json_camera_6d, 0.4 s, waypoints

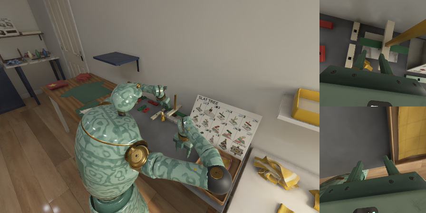R 132 265 847, 1 84 55, 75 36 -55, 59. L 58 -6 1206, 34 52 78, 75 35 -56, 37. Base. Camera 789, -1 -84 -55
{"right": {"position": [0.132, 0.265, 0.847], "rotation": [0.657, -0.417, 0.628, 0.754, 0.357, -0.552], "gripper": 0.059}, "left": {"position": [0.058, -0.006, 1.206], "rotation": [0.565, -0.779, 0.271, 0.751, 0.350, -0.561], "gripper": 0.037}, "base": [0.000, 0.000, 0.000]}

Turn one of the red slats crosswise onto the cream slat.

{"right": {"position": [0.131, 0.265, 0.847], "rotation": [0.657, -0.417, 0.628, 0.754, 0.356, -0.553], "gripper": 0.059}, "left": {"position": [-0.077, -0.054, 1.286], "rotation": [0.558, -0.781, 0.281, 0.760, 0.345, -0.551], "gripper": 0.037}, "base": [0.000, 0.000, 0.000]}
